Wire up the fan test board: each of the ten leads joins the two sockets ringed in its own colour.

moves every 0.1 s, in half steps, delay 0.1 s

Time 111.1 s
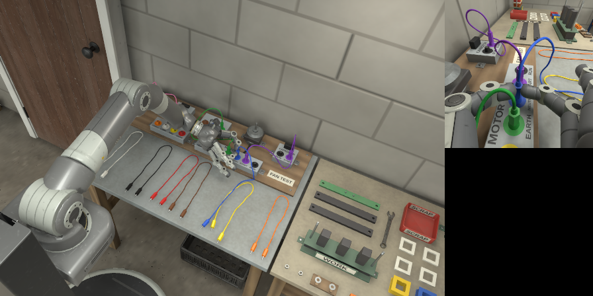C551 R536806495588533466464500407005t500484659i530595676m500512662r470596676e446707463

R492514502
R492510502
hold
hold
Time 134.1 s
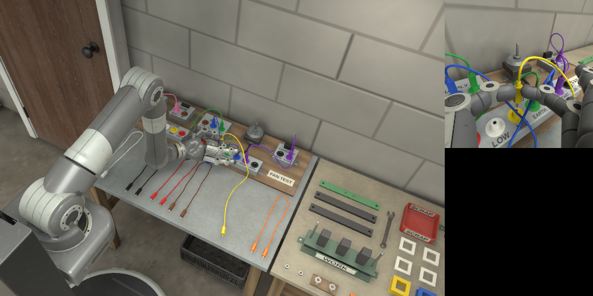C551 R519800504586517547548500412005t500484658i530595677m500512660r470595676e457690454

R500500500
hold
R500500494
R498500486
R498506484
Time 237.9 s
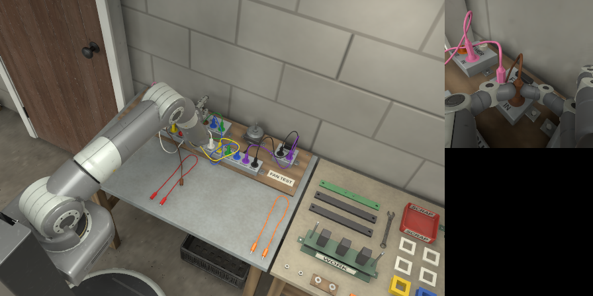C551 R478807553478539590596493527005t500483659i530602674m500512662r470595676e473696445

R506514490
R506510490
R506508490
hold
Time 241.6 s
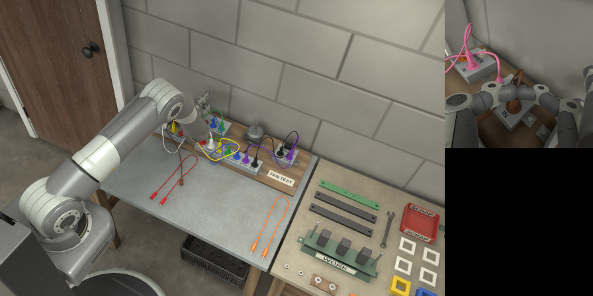C551 R479801555478539589596493526000t500487657i530605672m500504659r470603673e472691444

R499524498t500511494i500500499m500484490r500500499
R499528498t500509496m500487493r500505497
R499532498t500506497i500505497m500490495r500508496
R499534498t500504498i500506497m500494497r500509495
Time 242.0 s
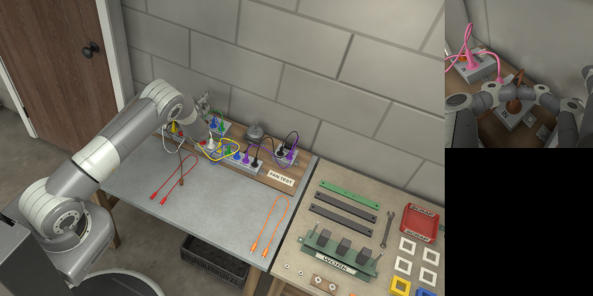C551 R479801555478539590596493526000t500487658i530604672m500505659r470602673e472692444

R499532498t500503499i500508495m500495499r500509495
R499524498i500508495m500495499r500508495
R498512501i500507495m500493498r500507495
R498510501
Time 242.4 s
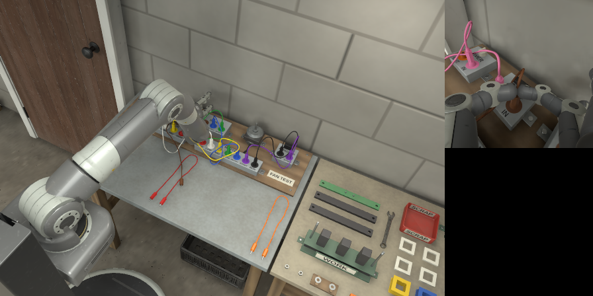C551 R479802555478539589596493526000t500485658i530612666m500507660r470613667e472692444

hold
hold
R500506500t500503498i500502499m500495498r500502499
R501500502t500500499i500505497m500502499r500505497
R501500502t500495500i500507494m500509500r500507494
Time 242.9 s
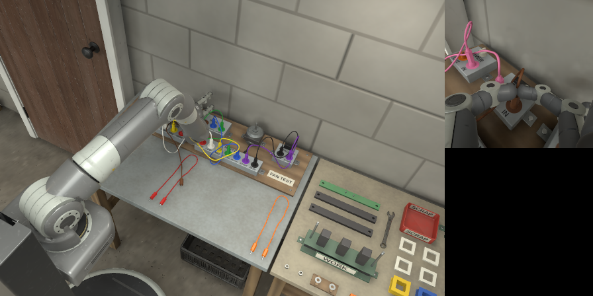C551 R479802555478539589596493526000t500485658i530616664m500507660r470616664e472692444

Rt500494500i500506494m500512500r500506494
Rt500494500i500505496m500511501
R501498498t500497500i500505496m500506501r500505496
R501492489i500505496m500502500
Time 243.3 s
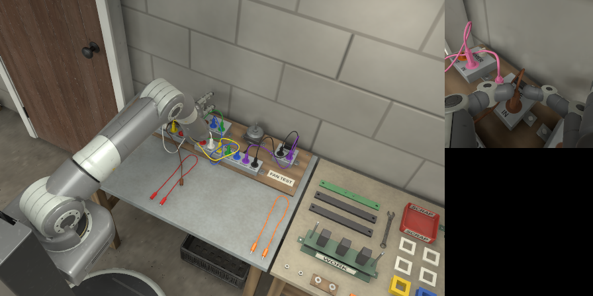C551 R479802555478540589596494526014t500480658i530620661m500517660r470619662e472691444

R505480480e498478494
R508454469r500504496
R509432460
R510416454493508496500e488404456
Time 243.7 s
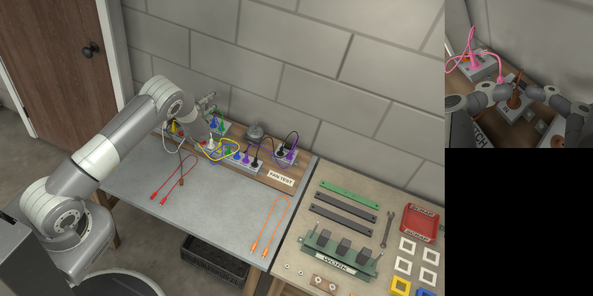C551 R480797551479539589596493526017t500479658i530624657m500519660r470623659e472685442

R505412453484516494500r500504496e460382455
R502422439476520490500r500503497e436376458
R498444419471524487500e420382458
R500462402465526485500e408392460
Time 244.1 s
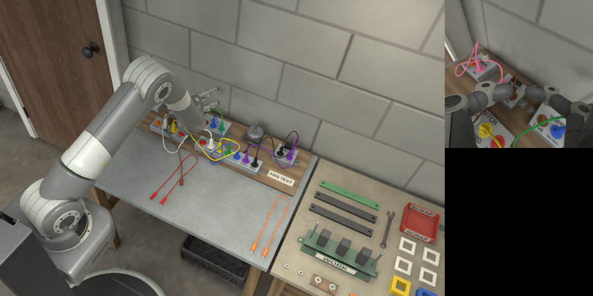C551 R481779539490549587598491517017t500479658i530625657m500519660r470621660e464662432

R498478390457526481500e394404461
R496490389454526478500r500503497e391422468
R494498398456520477500
R497504407456514477500
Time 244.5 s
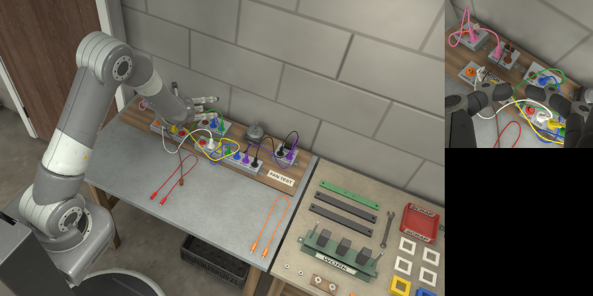C551 R481774516514571569598480501017t500479658i530625657m500519660r470620661e443641424

R498516403452512478500r500503497
R497526395449512481500
R497544395450510491500r500503497
R501562402455508502500r500507494
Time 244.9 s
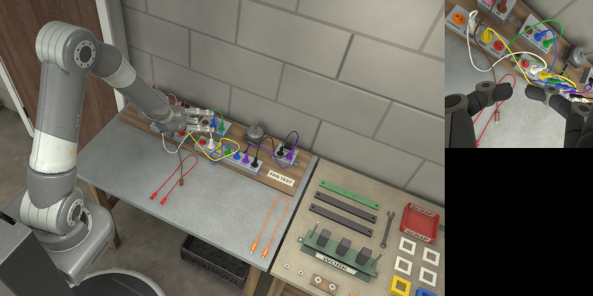C551 R481777494531586540594466501017t500479658i530625657m500519660r470618663e425635423

R506578419462506513500r500507494
R504588441468506519500r500508493e576542533
R503594458474504524500r500503497e585554536
R500602471478502525500e599568534
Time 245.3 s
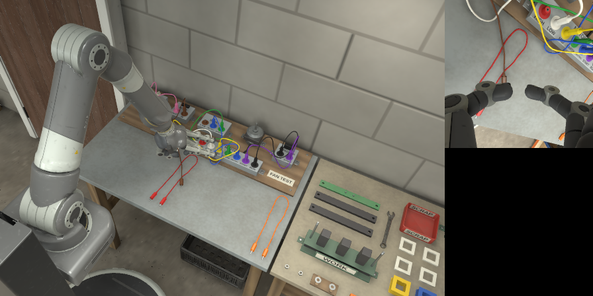C551 R481793475525596513596474505017t500479658i530625657m500519660r470624658e434641428

R503598481483502521500e592572532
R504580491491502513500
R499556496
R498526499
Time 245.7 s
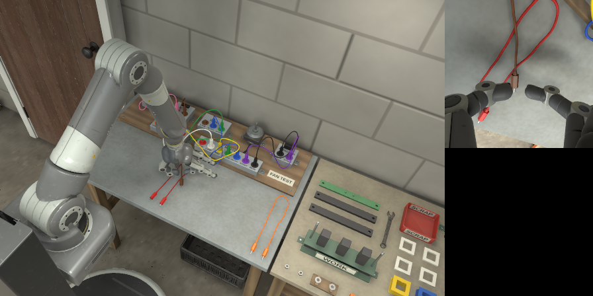C551 R481814470510599500599490506017t500479658i530625657m500519660r470625657e452655436

hold
hold
hold
R500514500500498500500
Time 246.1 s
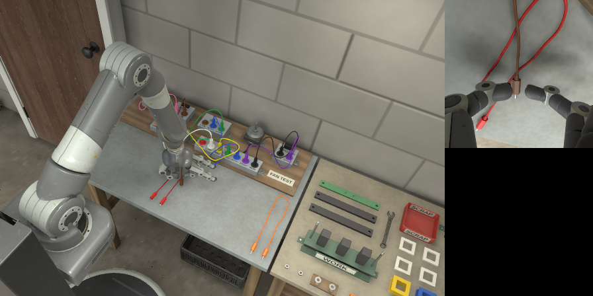C551 R481817470510599500599490506017t500479658i530625657m500519660r470625657e453658437

R499526498500496500500
R501524498
R500518500
R500510500
